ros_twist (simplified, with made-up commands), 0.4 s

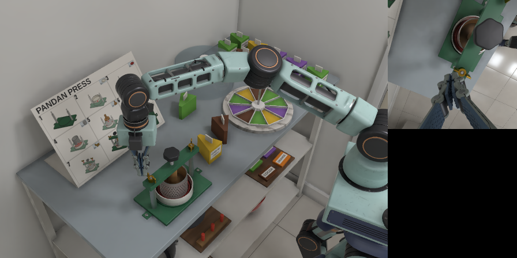R 602 283 1044, 0 1 -100, -90 -43 0, 1. Base. Camera 125 907 1941, 32 -65 -69, -89 -45 0

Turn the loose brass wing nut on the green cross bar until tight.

twist: {linear: {x: -0.041, y: -0.019, z: 0.009}, angular: {x: -0.01, y: 0.01, z: -1.28}}
gripper: {position: 0.058}
cmd_vel: {linear: {x: 0.000, y: 0.000}, angular: {z: 0.000}}
